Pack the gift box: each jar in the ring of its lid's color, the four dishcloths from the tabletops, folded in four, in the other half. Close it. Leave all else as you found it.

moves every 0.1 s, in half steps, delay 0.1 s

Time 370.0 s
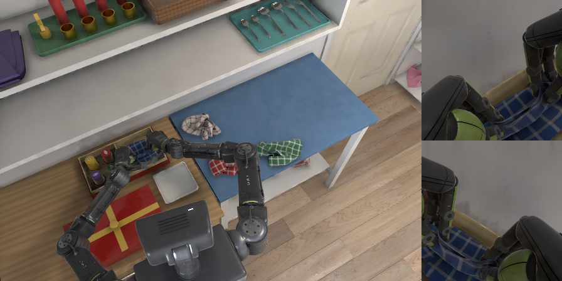C557 R418832459460590516445462574000t515537626i522551626m504549626r488547622l472549609e522780412 L396833448508590543532538413000t515463625i523450625m504451626r487453622l472451609e368797336

R501502496498500500500 L501502494
hold
hold
hold
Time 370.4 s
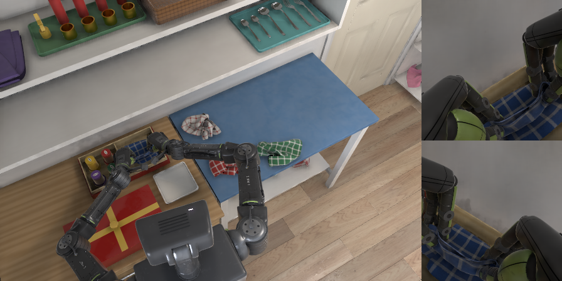C557 R418834459460590515445463574000t515537626i522551626m504549626r488547622l472549609e522780412 L396834447508590542532538413000t515463625i523450625m504451626r487453622l472451609e368797335

R501498496502500500500
R504500493507500504500 L504500493505500503500
R507500489513500507500 L505500489513500507500
R507500487515500508500 L505502487515500508500
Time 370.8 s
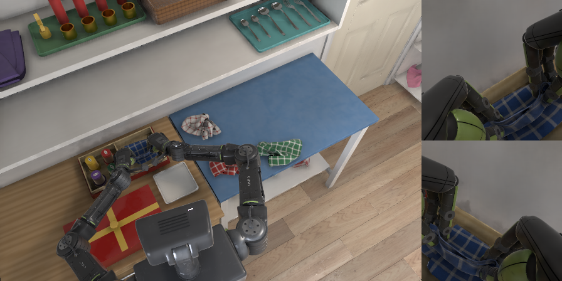C557 R418834458458589518445459573000t515537626i522551626m504549626r488547622l472549609e523782411 L397834446507589545531541414000t515463625i523450625m504451626r487453622l472451609e368798335

R505500487515500508500 L505500489515500506500
R505502489515500508500e511532490 L507502489513500505500
R504502493511500507500 L504502491511500507500
R503498495505500503500 L503498495507500504500
